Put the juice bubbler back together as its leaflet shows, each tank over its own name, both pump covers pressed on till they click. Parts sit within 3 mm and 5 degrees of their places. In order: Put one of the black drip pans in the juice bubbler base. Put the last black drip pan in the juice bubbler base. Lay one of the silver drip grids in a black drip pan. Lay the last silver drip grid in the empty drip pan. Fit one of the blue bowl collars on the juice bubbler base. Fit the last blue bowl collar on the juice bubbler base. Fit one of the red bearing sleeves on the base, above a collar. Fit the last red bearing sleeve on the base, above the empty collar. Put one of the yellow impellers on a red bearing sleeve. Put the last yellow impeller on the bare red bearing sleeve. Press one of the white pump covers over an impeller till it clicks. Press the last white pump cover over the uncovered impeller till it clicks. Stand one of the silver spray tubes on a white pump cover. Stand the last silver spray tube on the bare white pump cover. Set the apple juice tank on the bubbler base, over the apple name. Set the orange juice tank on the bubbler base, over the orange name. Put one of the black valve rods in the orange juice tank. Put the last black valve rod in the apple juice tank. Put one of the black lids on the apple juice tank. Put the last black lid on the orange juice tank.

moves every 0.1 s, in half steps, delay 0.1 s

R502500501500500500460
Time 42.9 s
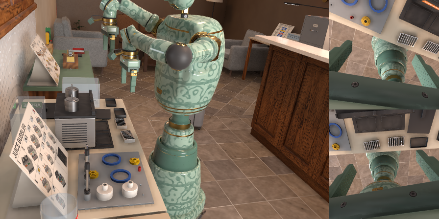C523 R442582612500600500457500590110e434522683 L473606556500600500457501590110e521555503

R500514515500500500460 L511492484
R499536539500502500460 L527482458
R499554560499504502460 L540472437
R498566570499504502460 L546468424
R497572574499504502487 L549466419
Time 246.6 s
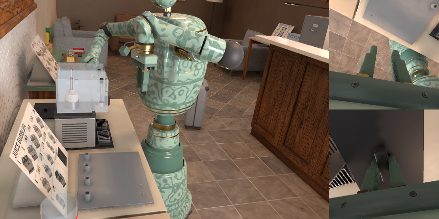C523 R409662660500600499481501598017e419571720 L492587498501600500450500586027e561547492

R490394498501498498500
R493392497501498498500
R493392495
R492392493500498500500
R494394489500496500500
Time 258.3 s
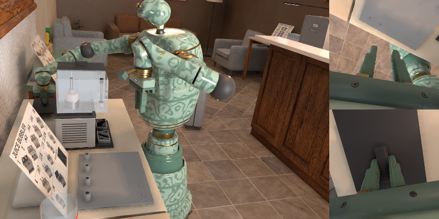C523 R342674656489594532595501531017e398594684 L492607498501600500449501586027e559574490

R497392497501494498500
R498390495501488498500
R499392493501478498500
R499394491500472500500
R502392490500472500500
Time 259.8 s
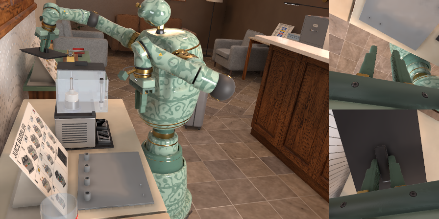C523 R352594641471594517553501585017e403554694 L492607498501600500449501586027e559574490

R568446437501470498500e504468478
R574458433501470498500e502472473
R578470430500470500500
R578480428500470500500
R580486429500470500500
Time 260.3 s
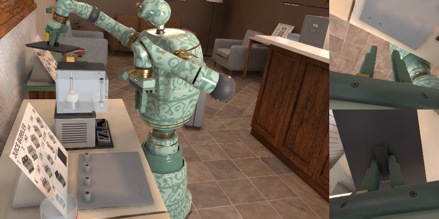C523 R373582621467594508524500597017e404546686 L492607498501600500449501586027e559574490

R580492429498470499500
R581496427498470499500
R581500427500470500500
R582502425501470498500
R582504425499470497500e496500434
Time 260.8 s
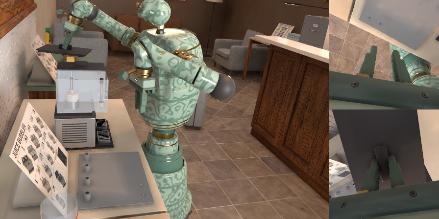C523 R393581604465594500499499600017e403542676 L492607498501600500449501586027e559574490

R580506424498470499500e498504430
R578512423498470499500e502504425
R573520424500474500500e505506422
R568532428500484500500
R552544445
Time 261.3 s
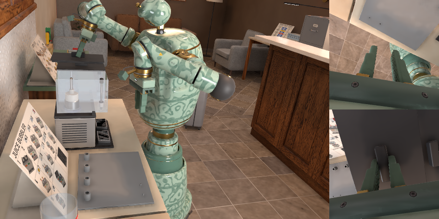C523 R413585583467594492474499596017e404542656 L492607498501600500449501586027e559574490

R526554472498498499500
R507544492
R502522501
hold
hold
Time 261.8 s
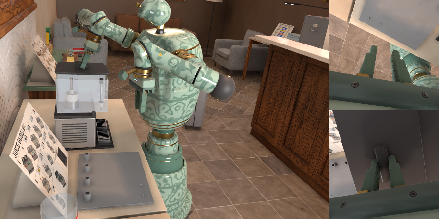C523 R418595578467594491472500596017e403548647 L492607498501600500449501586027e559574490

hold
R500510500
R501520498501500498500
R501522498
R500516500
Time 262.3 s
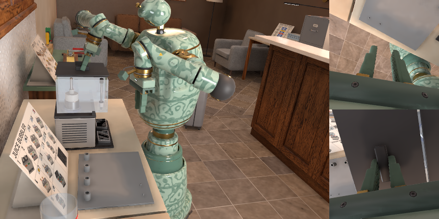C523 R418598578468594491472500596017e403549647 L492607498501600500449500586027e559574490

R502516501
R502516501
R502510501
hold
hold
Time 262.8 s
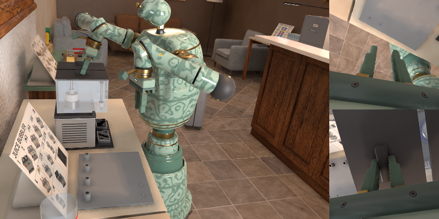C523 R418602577468594491472500596017e402552646 L492607498501600500449500586027e559574490

R501500503500500500513
hold
hold
R500498500
hold
hold
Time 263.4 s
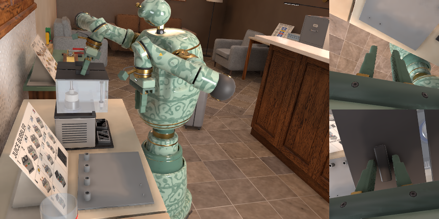C523 R418602578468594491472500596030e402552646 L492607498501600500449500586027e559574490

hold
R502480501 L499498502500500500540
R501458503 L500500500500500500540
R504446517e504476517 L502500501499500502540
R506444533500500500540 L502498501499500502540
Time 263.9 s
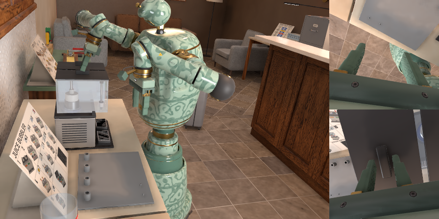C523 R418596578468594491472500596030e403549647 L492607498501600500449500586072e559574490

R514454557500500500540 L501498503500500500529
R521464577500500500540
R522476586500500500540
R519484583
R518488569
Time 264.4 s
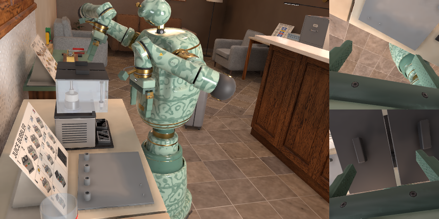C523 R423585598467594490471501596110e402543664 L492607498501600500449500586110e560574490

R516492552
R510496530
hold
hold
hold
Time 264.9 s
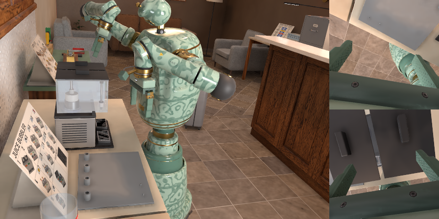C523 R425584605467594490472500596110e402543670 L492607498501600500449500586110e560574490

hold
hold
hold
hold
hold
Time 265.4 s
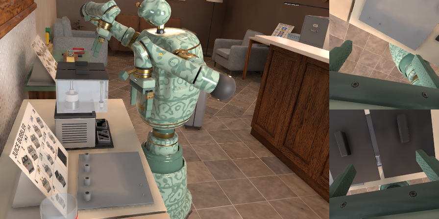C523 R425584605468594490472500596110e402543669 L492607498501600500449500586110e559574490

hold
hold
hold
hold
hold
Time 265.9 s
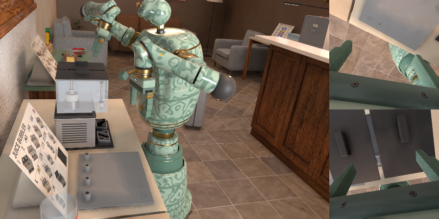C523 R425584605468594490472500596110e402543669 L492607498501600500449500586110e559574490

done
